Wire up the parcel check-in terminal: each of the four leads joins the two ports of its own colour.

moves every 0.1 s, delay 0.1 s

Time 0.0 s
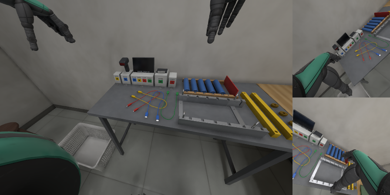C539 R548511337500600500543500590096t515488623i521606624m504606625r487607622l472604602e584504256 L421507343500600499457500410096t515512623i521394624m504394625r487393622l472396602e385527283 E526530

hold
B502501500
B507503500
B514507499
L500501503 B522510499
R500502504 B528514499
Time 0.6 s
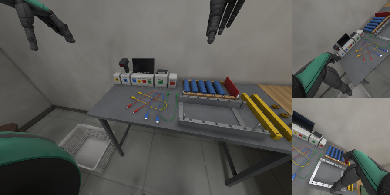C539 R548511337500600500543499590096t515488623i521606624m504606625r487607622l472604602e584505256 L421507343500600500456500410096t515512623i521394624m504394625r487393622l472396602e385527282 E526530

B534516499
B537518498
B539518498
B539518498
B539518499
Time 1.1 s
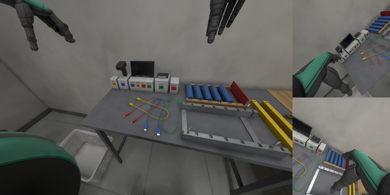C539 R548511337500600500543500590096t515488623i521606624m504606625r487607622l472604602e584504254 L421507343500600499456500410096t515512623i521394624m504394625r487393622l472396602e385527280 E526530

B536517499
B532515499
B527513499
B522510499
B515507499
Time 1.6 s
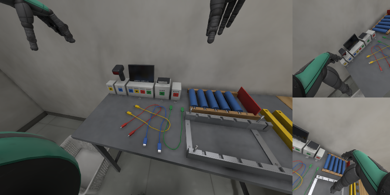C539 R548511337500600500543500590096t515488623i521606624m504606625r487607622l472604602e584504255 L421507343500600499456499410096t515512623i521394624m504394625r487393622l472396602e385527281 E526530

hold
hold
hold
hold
hold
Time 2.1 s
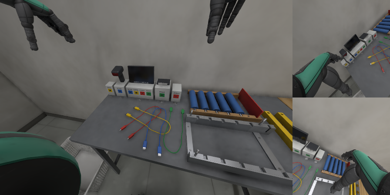C539 R548511337500600500543500590096t515488623i521606624m504606625r487607622l472604602e584505257 L421507343500600500456500410096t515512623i521394624m504394625r487393622l472396602e386527283 E526530

hold
R500500501
Li498500500m500513500r500505501
Li496500500m500539491r500528499l501515506
Li495500500m501556468r501560478l505546502
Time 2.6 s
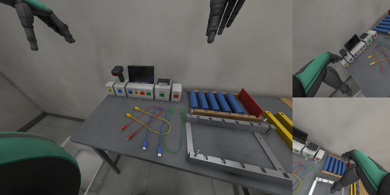C539 R548511337500600500543500590096t515488623i521606624m504606625r487607622l472604602e584504257 L421507343500600499456500410096t515512623i520394624m504402625r487396622l472396602e385527283 E526530

Lm502546454r502559452l507563478
Li498500500m502523460r504534447l506547454
Lr502508466l504519457
Ll500500479
Ll500498495
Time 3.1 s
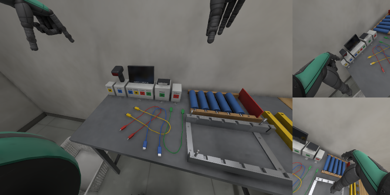C539 R548511337500600500543500590096t515488623i521606624m504606625r487607622l472604602e584504256 L421507343500600499457500410071t515512623i516395624m506456576r490460568l479462564e385527283 E526530

Lm500500499r500500499l500500498
L500501501500501500500l501500498
L501503502500502500500
L502507504500504500500
L503510507501506500500
L505513509501507499500
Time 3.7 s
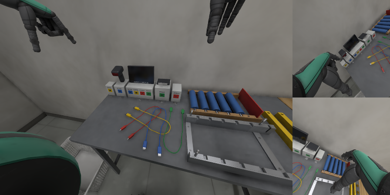C539 R548511337500600500543500590096t515488623i521606624m504606625r487607622l472604602e584504257 L422509345500600500453500412072t515512623i516395624m506456574r490460566l479461560e385528283 E526530

L507517511501509499500
Re500499500 L510520513501511499500e502514505
L514522514502514499500e505516508
L518523516503515498500
L523526517504517498500e505516507
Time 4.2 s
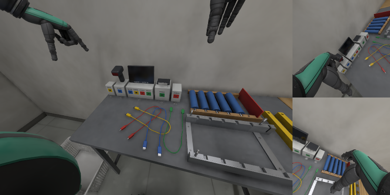C539 R548511337500600500543500590096t515488623i521606624m504606625r487607622l472604602e584504256 L427519351502600502436503423072t515512623i516394624m506456574r490460566l479461560e386534285 E526530

L529529517504519497500e508520510
L535528517505521497500e511521513
L541527516507521497500e512518514
L548526514508522496500e514518515
L555525512509524496500
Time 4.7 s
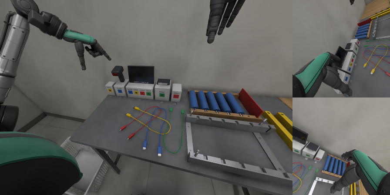C539 R548511337500600500543500590096t515488623i521606624m504606625r487607622l472604602e584504256 L445533360508599509414512450072t515512623i516394624m506456574r490460566l479461560e390542290 E526530

L560522509510525496500e519512519
L565520505511525496500e521511520
L568517501512525496500e522508520
L571515497513525496500e524506520
L571512492514525497500e524501519
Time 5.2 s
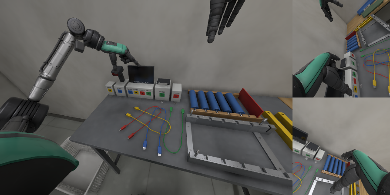C539 R548511337500600500543500590096t515488623i521606624m504606625r487607622l472604602e584504256 L478543363520596521403522495072t515512623i516394624m506456574r490460566l479461560e401548300 E526530

L569511488514524497500e523497518
L566510484514523497500e523494517
L563509482514522498500e523493516
L558508480514520498500e523491515
L553509479513519499500e521490513
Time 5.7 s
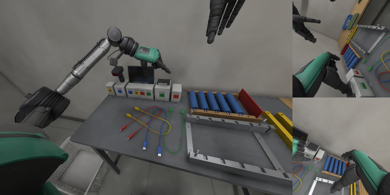C539 R548511337500600500543500590096t515488623i521606624m504606625r487607622l472604602e584504256 L513549357534588532411520540072t515512623i516394624m506456574r490460566l479461560e413546309 E526530

L547509479513517499500e519488511
L541508480512516500500e518488510
L534508481511514500500e516488508
L528508483510512500500e513489506
L523507486509510500500e511489505
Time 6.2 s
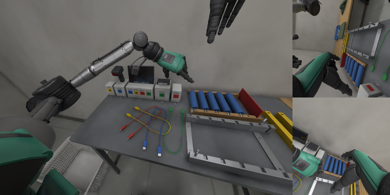C539 R548511337500600500543500590096t515488623i521606624m504606625r487607622l472604602e584504256 L535553347545581539426509567072t515512623i516394624m506456574r490460566l479461560e423540315 E526530

L518507488507508501500e510491504
L513506491505506501500e508493503
L509503494504504500500e505495502
L505502496502503500500e503497501
hold
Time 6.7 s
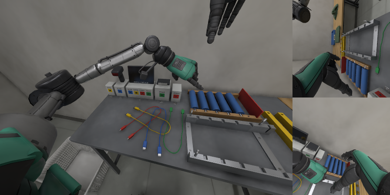C539 R548511337500600500543500590096t515488623i521606624m504606625r487607622l472604602e584504256 L542556342548577542434500575072t515512623i516394624m506456574r490460566l479461560e428536317 E526530

hold
L500501500
hold
L500501500t500498501i500502501
L500510502t500493501i500507501
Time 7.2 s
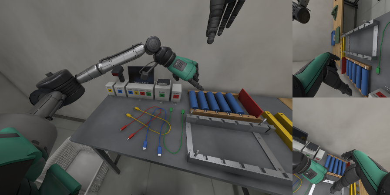C539 R548511337500600500543500590096t515488623i521606624m504606625r487607622l472604602e584504256 L543556342549577542435500576072t515512623i516395624m506456574r490460566l479461560e429536317 E526530

L501523505t500488501i500511501
L502539508t500486501i500512501
L502550510i499513500
L502556510501499500500i499513500e501520498
L502556510t500497498i500512500e503519498
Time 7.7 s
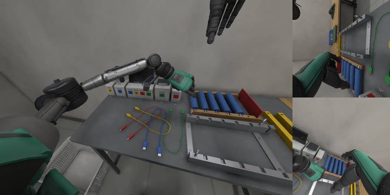C539 R548511337500600500543500590096t515488623i521606624m504606625r487607622l472604602e584504256 L544573346549577541435500576046t515496626i515412625m506456574r490460566l479461560e429542317 E526530

L502554508t500492499i500512500e505520498
L502551507t500489500i500512500e506521497
L501543505t500489500i500507500e506518497
L501532503t500489500i500505500e504513497
L500520501t500490500i500503500
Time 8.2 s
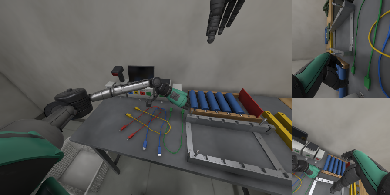C539 R548511337500600500543500590096t515488623i521606624m504606625r487607622l472604602e584504256 L545599350548577542434500575027t515484624i515428625m506456574r490460566l479461560e431552316 E526530

L500512500t500499499i500505499l500500499
L500504500t501484496i502521494m500500498r500500498l500500498
Lt500498500i500501500m499500500r499500500l500501500
Lt500489498i501507498m500500499r500500499l500500499
Lt499504502i499489503m500500501r500500501l500500501
